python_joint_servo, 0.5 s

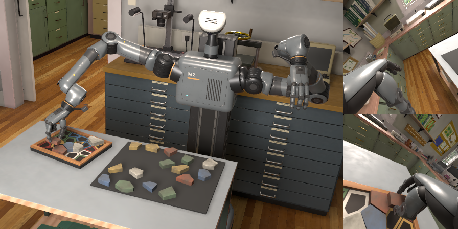R joints 72 110 -98 92 -108 28 -127, 522 -576 73, 13 -4 -99, 82 -56 13, 18, tips 17 23 123, 26 69 125, 6 45 63, -14 43 56. L joints -14 84 64 134 91 -108 48, 370 401 384, 0 0 -100, -96 -29 0, 96, tips 17 13 122, 29 -106 123, 6 -107 125, -18 -107 121. Torso joints 606. Base. Camera 1947 373 990, -87 -25 -42, -30 95 6
right.servo_j([1.258, 1.915, -1.715, 1.610, -1.882, 0.483, -2.211])
right.gripper.move(0.018)
right.move_thumb(0.017, 0.023, 0.123)
right.move_index(0.026, 0.069, 0.125)
right.move_middle(0.006, 0.045, 0.063)
right.move_ring(-0.014, 0.043, 0.056)
left.servo_j([-0.240, 1.461, 1.118, 2.336, 1.592, -1.881, 0.845])
left.gripper.move(0.096)
left.move_thumb(0.017, 0.013, 0.122)
left.move_index(0.029, -0.106, 0.123)
left.move_middle(0.006, -0.107, 0.125)
left.move_ring(-0.018, -0.107, 0.121)
torso.move(0.606)
base.move(0.000, 0.000, 0.000)

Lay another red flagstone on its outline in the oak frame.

right.servo_j([1.215, 1.877, -1.739, 1.496, -1.743, 0.376, -2.366])
right.gripper.move(0.003)
right.move_thumb(0.018, 0.029, 0.122)
right.move_index(0.026, 0.062, 0.124)
right.move_ring(-0.013, 0.043, 0.056)
